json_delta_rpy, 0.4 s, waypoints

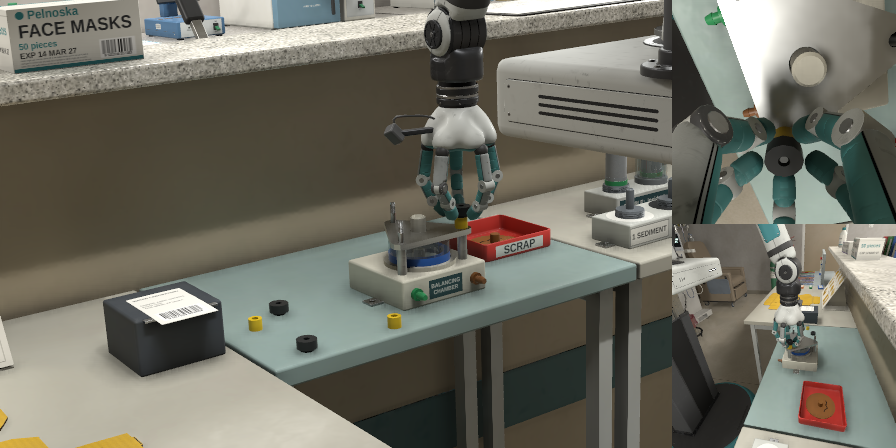R 521 -36 124, 0 0 -100, 33 -94 0, 33, tips 0 -24 146, 23 -8 147, 15 19 147, -14 20 146, -23 -7 147. Base. Camera -678 972 532, 81 -53 -26, -56 -82 -6

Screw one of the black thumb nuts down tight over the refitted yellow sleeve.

{"arm": {"position": {"x": -0.1, "y": -0.4, "z": -0.6}, "rotation": {"roll": 0.0, "pitch": 0.1, "yaw": 48.4}, "thumb": {"thumb_x": 0.0, "thumb_y": -0.8, "thumb_z": -0.8}, "index": {"index_x": 0.6, "index_y": 0.4, "index_z": -0.5}, "middle": {"middle_x": 0.1, "middle_y": 0.2, "middle_z": 0.0}, "ring": {"ring_x": 0.2, "ring_y": 0.1, "ring_z": -0.6}, "little": {"little_x": 0.2, "little_y": 0.2, "little_z": -0.7}}, "base": {"forward": 0.1, "left": 0.0, "turn_left": 0.0}}
